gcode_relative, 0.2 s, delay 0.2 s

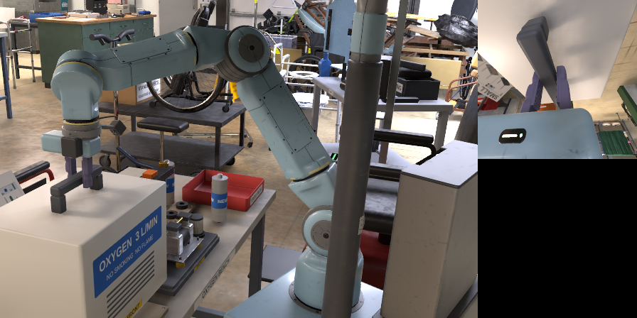R 384 391 366, 0 1 -100, -93 -36 0, 21. Base. Camera -419 925 735, 59 -74 -32, -77 -64 4

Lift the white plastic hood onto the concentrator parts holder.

G91 G1 X0.6 Y0.1 Z-23.1 A0.0 B0.0 C0.0 S0.5
